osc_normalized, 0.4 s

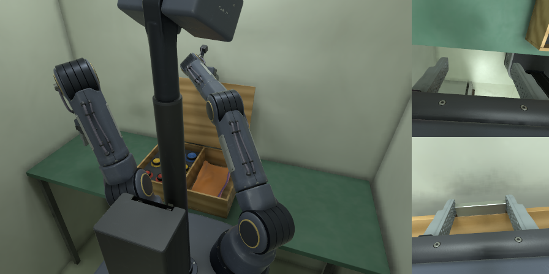R 686 172 420, 86 1 -51, 0 -100 0, 70. L 291 524 221, 0 0 -100, 1 -100 0, 90. Base. Camera -418 -210 846, 79 28 -54, 34 -94 0

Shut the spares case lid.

[-0.067, 0.000, 0.017, -0.002, 0.023, -0.001, -0.16, 0.002, 0.003, 0.000, 0.000, 0.000, 0.000, -0.63, 0.000, 0.000, 0.000]
